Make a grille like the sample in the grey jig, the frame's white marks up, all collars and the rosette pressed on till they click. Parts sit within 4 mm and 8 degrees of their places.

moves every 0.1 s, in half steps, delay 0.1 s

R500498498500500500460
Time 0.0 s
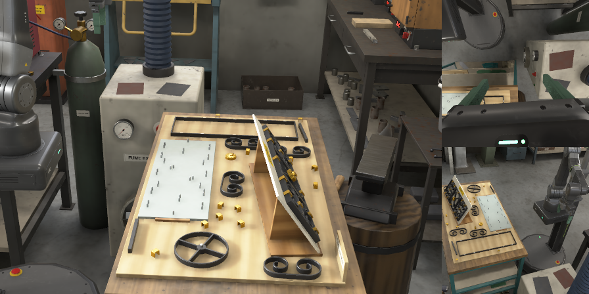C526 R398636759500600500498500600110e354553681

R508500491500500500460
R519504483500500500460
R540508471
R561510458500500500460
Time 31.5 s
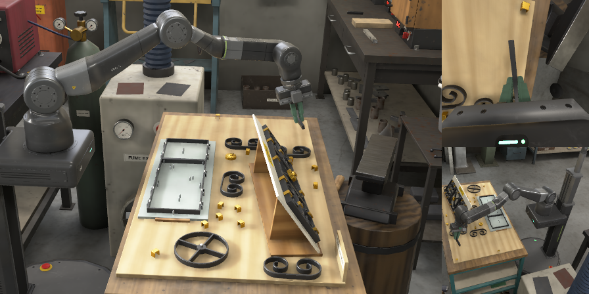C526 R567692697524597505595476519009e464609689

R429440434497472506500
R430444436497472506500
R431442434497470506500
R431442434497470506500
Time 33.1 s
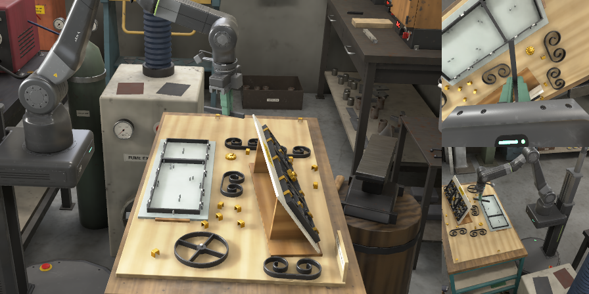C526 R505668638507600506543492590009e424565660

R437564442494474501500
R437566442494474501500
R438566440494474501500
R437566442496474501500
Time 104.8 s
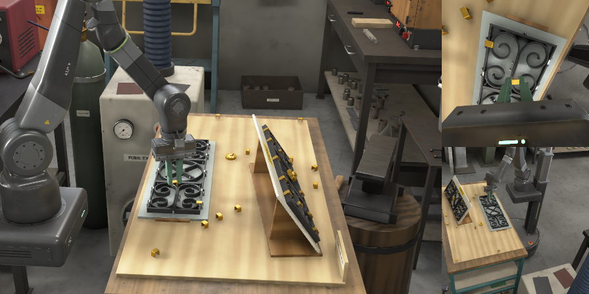C526 R470698599501600499403501474015e423560592

R446502517500536502500
R448504515500536500500
R461510511500528500500
R477514506502520500500
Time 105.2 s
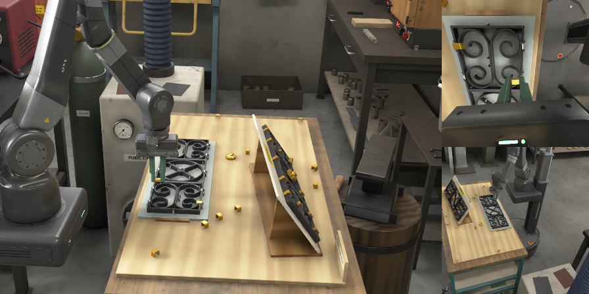C526 R460700603500600499400500499015e418559594

R487510502
R496504499
R500502500500500500500
hold
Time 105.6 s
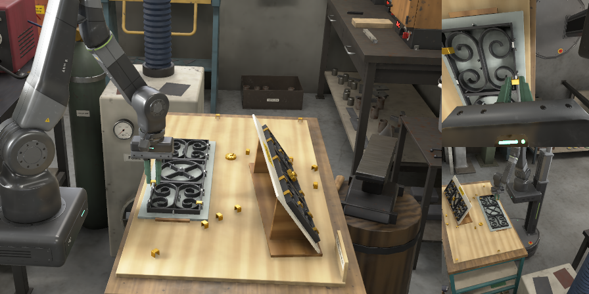C526 R458701603500600499400500504015e419559595

hold
R498498498
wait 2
R500500498
hold
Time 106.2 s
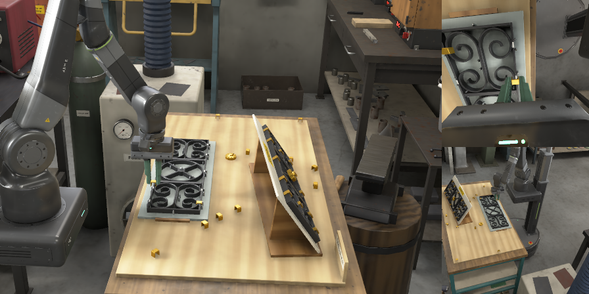C526 R458701603500600499400500504015e419559595

hold
hold
R500506498
R500512500
R500514500
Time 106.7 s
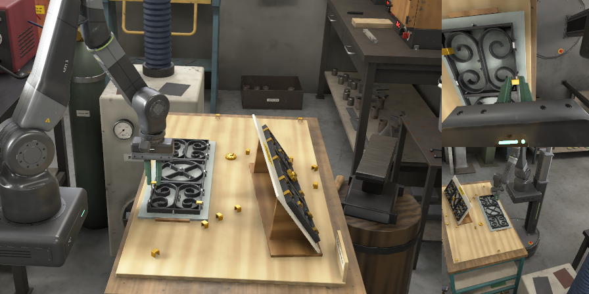C526 R459703603500600499400500504015e420560596

R498512500
R498512498502500500500
R498512498
hold
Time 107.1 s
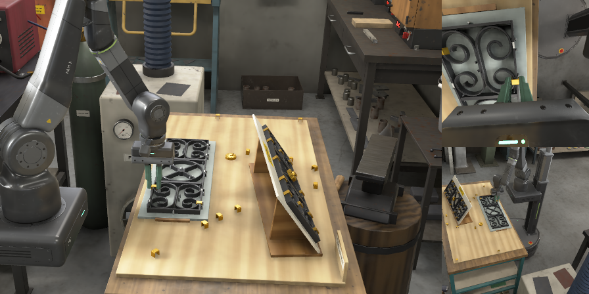C526 R459706603500600500400500504015e423562598

hold
hold
R498502498500500500510
R498502498500500500505
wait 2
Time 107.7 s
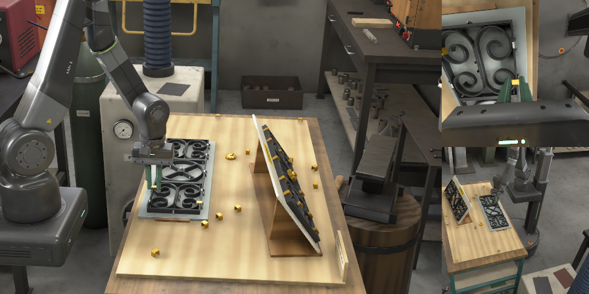C526 R458706603500600500400500504020e423562598

hold
hold
hold
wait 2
R500488500498500500500
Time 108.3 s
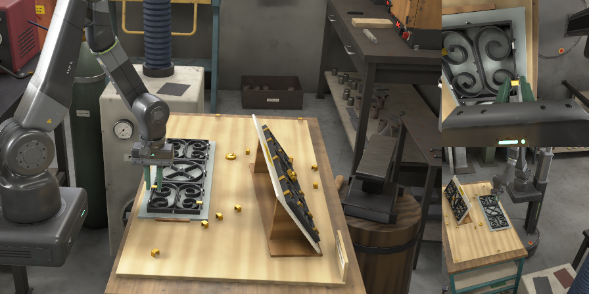C526 R458706603500600500400500504020e423562598

R502478500
R514484501
R523498498
R517508497
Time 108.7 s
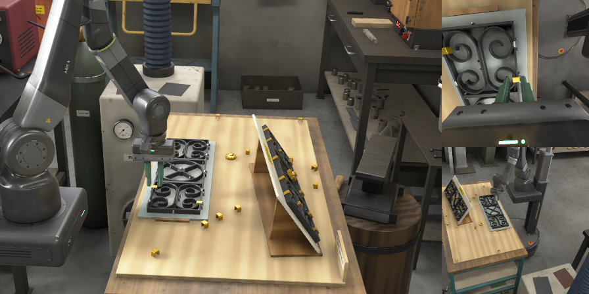C526 R461703603500600499400500504020e423561597

R506512499
R500518500
R498526500
R500526500
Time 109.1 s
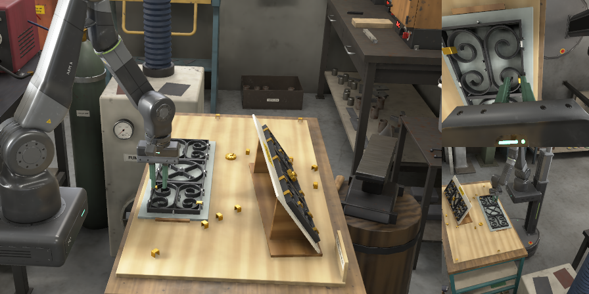C526 R462705603500600499400500504020e425562598

R500526500
hold
hold
R500510500
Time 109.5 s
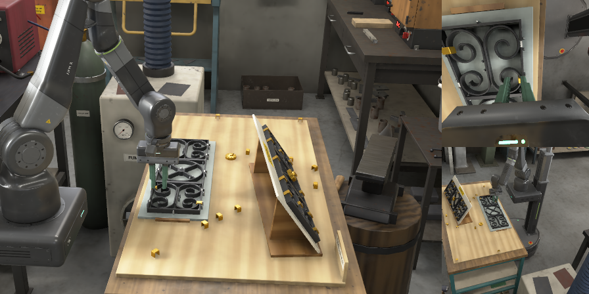C526 R462705603499600499400499504020e425562598

R503494496498502498500
R518482479500514498500
R534474457500528498504
R543480443500536498500
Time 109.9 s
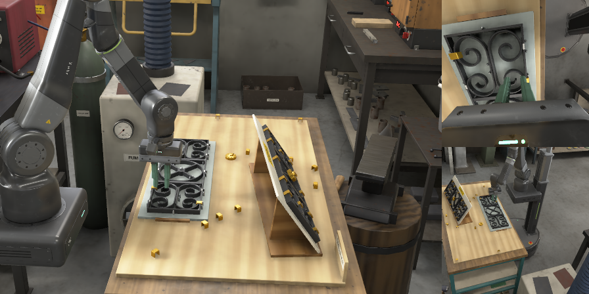C526 R466702599500600499401500515020e424561593

R548492440500536498500
R548498440500536500500
R550500440498538500500
R548500440498536500500
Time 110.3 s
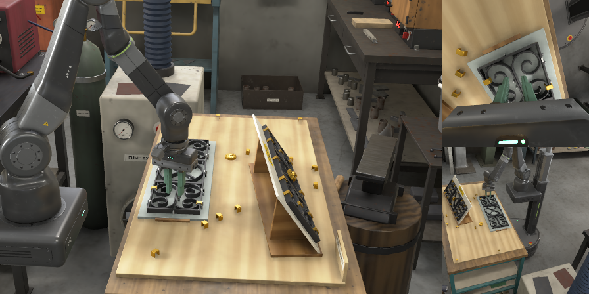C526 R478701584500600499411500545024e430562586

R547500442500536500500
R550498440500536500500
R550500440498536498500
R545504441498536498500
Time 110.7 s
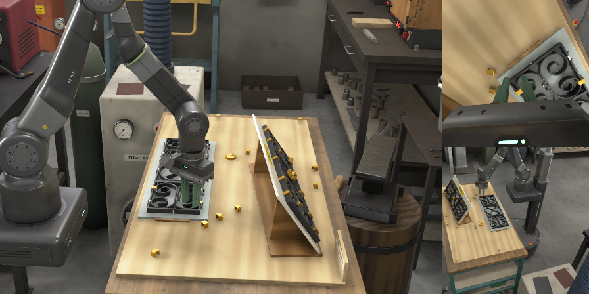C526 R488701572500600500424500565024e437565580

R542510449498532500500
R529516465500524500500
R513518482500514500500
R503512494498506500500
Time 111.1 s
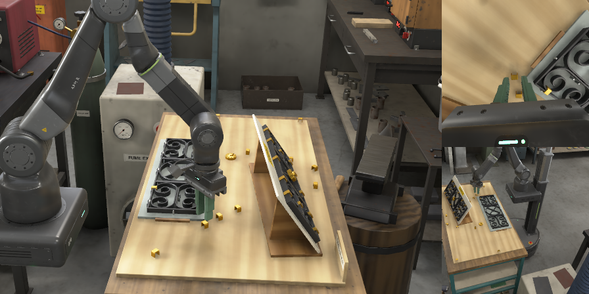C526 R495705564499600500438500579024e444569576

hold
R498500500500500498500
hold
hold
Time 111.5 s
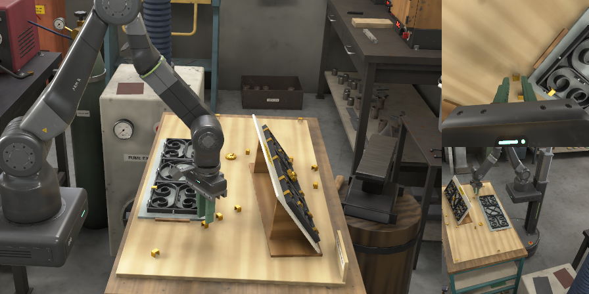C526 R495705564500600499439500579024e445569576

hold
hold
hold
R498498502
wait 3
R496508501
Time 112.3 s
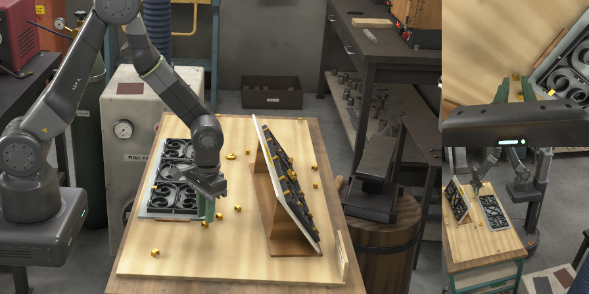C526 R495705564500600499439500579024e444569576

R495516503500498500500
R498516502
R498512500
R496506499
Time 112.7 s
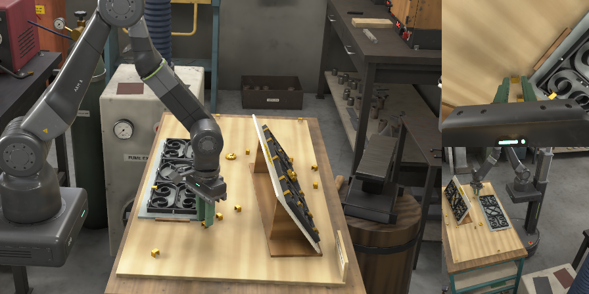C526 R495708564500600499438500578024e447571576

hold
hold
R500500500502500500483
hold
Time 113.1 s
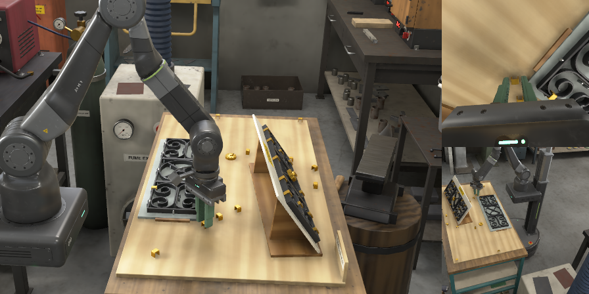C526 R495709564500600500438500578024e447571576

R498498500
hold
hold
hold
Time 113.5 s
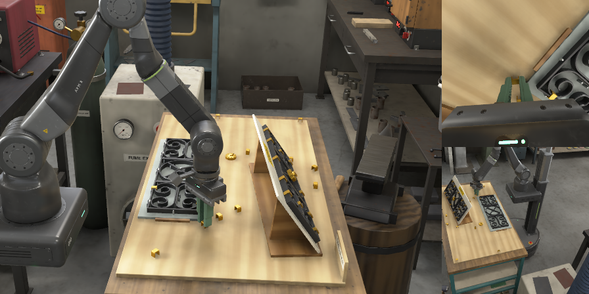C526 R495708564499600500438499578015e447571576

R498484500
R498468502500498500500
R496458513500488500500
R497458528498476500500
R494470542498468500500
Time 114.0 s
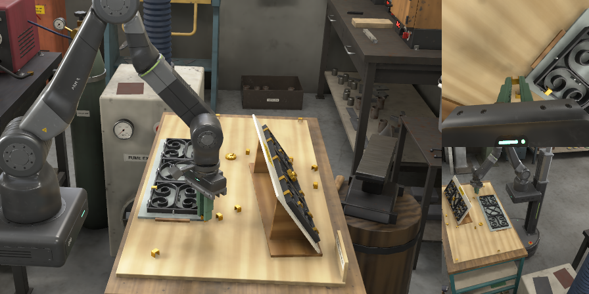C526 R494702566499600500433500574015e441567577

R493484552500466500500
R493494558502464500500
R493496558500464500500
R493498558500464500500
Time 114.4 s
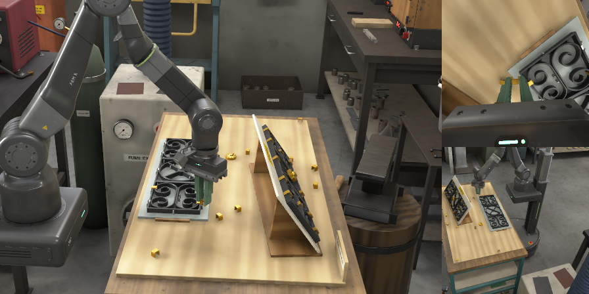C526 R493699578500600499416500554015e438566583

R492498557500464500500
R493500558500464500500
R493500558502464498500
R493502558502464498500
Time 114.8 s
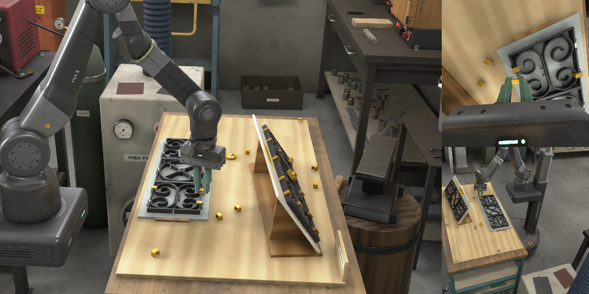C526 R492699591500600499404500528015e436566590

R492504553500466500500
R495510538500474500500
R496514522500484500500
R497510508502492500500
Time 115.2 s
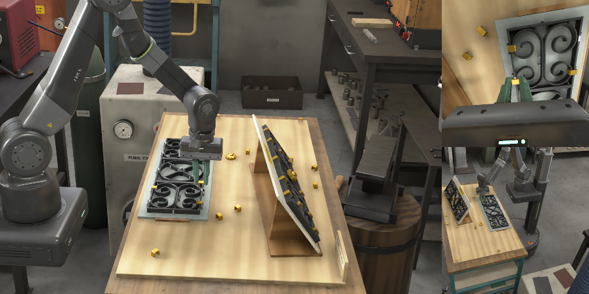C526 R491700601500600499400500506015e437568595

hold
R498500498
hold
hold
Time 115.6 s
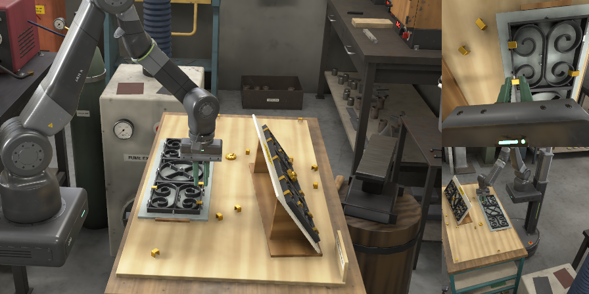C526 R491702602500600500400500504015e437568595

hold
R498504498
R498510498
R498512500
R498512500
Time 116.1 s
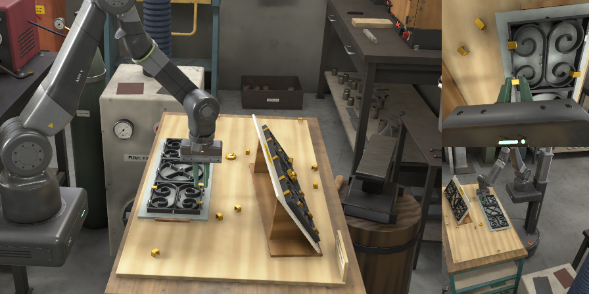C526 R491703602500600500400500504015e438569595

R498512500
R498510498
hold
R498500498
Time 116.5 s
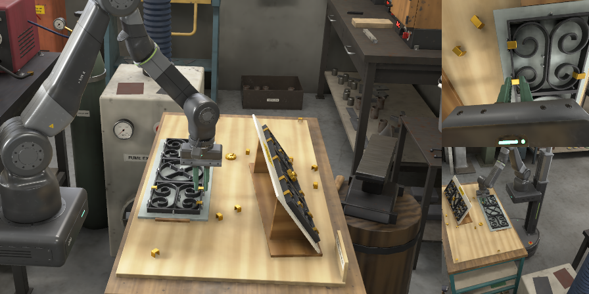C526 R491706602500600500400500504015e440570596

hold
hold
R498498498500500500510
R498498498500500500505
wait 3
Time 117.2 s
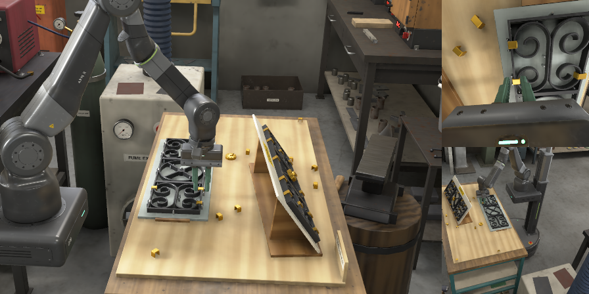C526 R491706602500600500400500504020e440570596

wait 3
R498488500
R500480500
R512486500
R521498498
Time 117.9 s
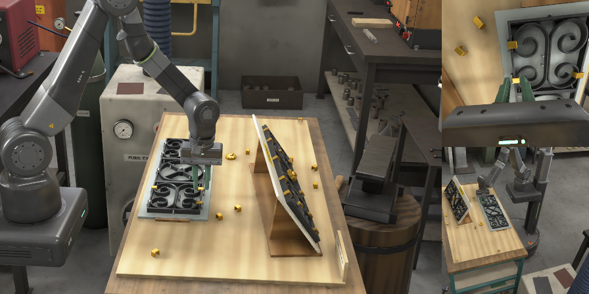C526 R493703602500600500400500504020e439569595

R514508499
R504512499
R498518500
R498524500
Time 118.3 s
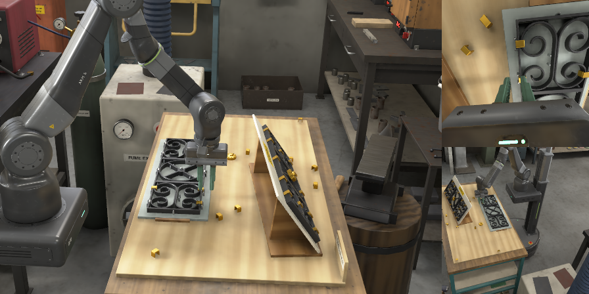C526 R495705602500600500400500504020e441571596

R498526500
hold
hold
R498508500
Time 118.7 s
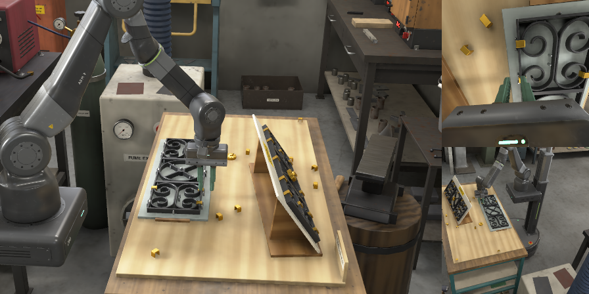C526 R495705602499600500400499504020e442571596

R499494496498498498500
R504482476498486498500
R513474454500472498500
R517480440500466500500
